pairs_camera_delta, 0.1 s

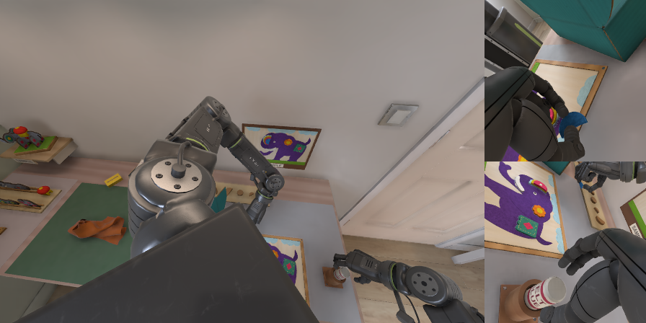R 320 338 540, 0 66 75, -75 -50 44, 46, tips 12 10 104, 20 69 105, 5 68 106, -8 34 55, -18 33 49. L 36 228 701, 1 66 75, 62 -59 51, 6, tips 16 -25 91, 16 -49 92, 5 -38 53, -9 -36 47, -18 -35 43. Base. Head 59 49. Camera 745, 0 -66 -75

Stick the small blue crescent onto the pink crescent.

R: position x=+0 y=-20 z=-24 rotation rx=-0.1 ry=-0.1 rz=+0.0 grip=+1 thumb thumb_x=+0 thumb_y=+0 thumb_z=+0 index index_x=+0 index_y=+0 index_z=+0 middle middle_x=+0 middle_y=+0 middle_z=+0 ring ring_x=+0 ring_y=+0 ring_z=+0 little little_x=+0 little_y=+0 little_z=+0 | L: position x=-2 y=+18 z=-12 rotation rx=-0.1 ry=+8.9 rz=+10.2 grip=-6 thumb thumb_x=+1 thumb_y=-7 thumb_z=-4 index index_x=+0 index_y=+5 index_z=-2 middle middle_x=+0 middle_y=+0 middle_z=+0 ring ring_x=+0 ring_y=+0 ring_z=+0 little little_x=+0 little_y=+0 little_z=+0 | base forward=+0 left=+0 turn_left=+0.0
